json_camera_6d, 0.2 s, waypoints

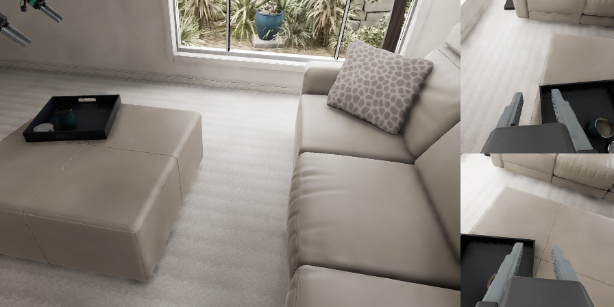R -888 -483 1344, 70 53 48, 10 59 -80, 40. L -929 -730 1677, 70 53 48, 10 60 -80, 40. Base. Camera 1353, 2 -80 -60
{"right": {"position": [-0.888, -0.483, 1.344], "rotation": [0.703, -0.609, -0.368, 0.097, 0.594, -0.799], "gripper": 0.040}, "left": {"position": [-0.929, -0.730, 1.677], "rotation": [0.707, -0.606, -0.364, 0.101, 0.596, -0.797], "gripper": 0.040}, "base": [0.000, 0.000, 0.000]}

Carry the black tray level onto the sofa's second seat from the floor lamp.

{"right": {"position": [-0.889, -0.473, 1.352], "rotation": [0.703, -0.609, -0.368, 0.096, 0.594, -0.799], "gripper": 0.040}, "left": {"position": [-0.929, -0.719, 1.685], "rotation": [0.707, -0.607, -0.364, 0.100, 0.595, -0.797], "gripper": 0.040}, "base": [0.000, 0.000, 0.000]}
